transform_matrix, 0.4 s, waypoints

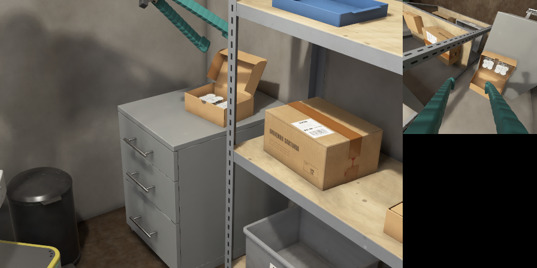R 781 686 311, 68 32 -66, -70 54 -46, 130. Camera 1104 -1229 917, -17 88 -45, 98 19 -1
matrix: -0.208 -0.703 0.680 0.781 -0.780 0.538 0.318 0.686 -0.590 -0.465 -0.660 0.311; gripper: 0.130

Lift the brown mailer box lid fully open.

done
